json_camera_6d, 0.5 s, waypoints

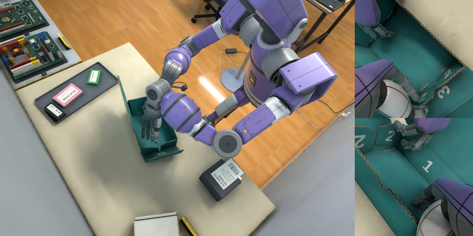R -89 -40 1090, 2 44 90, -77 58 -27, 87, tips 15 -5 124, 21 98 126, 4 96 125, -12 99 121. L -98 85 921, -7 99 12, 33 14 -93, 32, tips 25 -36 124, 19 -64 126, 9 -103 127, -12 -107 122. Base. Camera 960, 10 -49 -87
{"right": {"position": [-0.089, -0.040, 1.090], "rotation": [0.636, 0.687, -0.351, -0.771, 0.577, -0.270], "gripper": 0.087, "thumb": [0.015, -0.005, 0.124], "index": [0.021, 0.098, 0.126], "middle": [0.004, 0.096, 0.125], "ring": [-0.012, 0.099, 0.121]}, "left": {"position": [-0.098, 0.085, 0.921], "rotation": [0.940, 0.020, 0.340, 0.334, 0.139, -0.932], "gripper": 0.032, "thumb": [0.025, -0.036, 0.124], "index": [0.019, -0.064, 0.126], "middle": [0.009, -0.103, 0.127], "ring": [-0.012, -0.107, 0.122]}, "base": [0.000, 0.000, 0.000]}

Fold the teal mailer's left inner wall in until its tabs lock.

{"right": {"position": [-0.088, -0.036, 1.102], "rotation": [0.635, 0.684, -0.358, -0.770, 0.595, -0.228], "gripper": 0.090, "thumb": [0.014, -0.004, 0.125], "index": [0.021, 0.098, 0.125], "middle": [0.006, 0.102, 0.127], "ring": [-0.013, 0.099, 0.122]}, "left": {"position": [-0.091, 0.081, 0.901], "rotation": [0.944, -0.031, 0.328, 0.302, 0.479, -0.824], "gripper": 0.064, "thumb": [0.016, -0.014, 0.124], "index": [0.020, -0.081, 0.125], "middle": [0.004, -0.106, 0.125], "ring": [-0.012, -0.107, 0.122]}, "base": [0.000, 0.000, 0.000]}
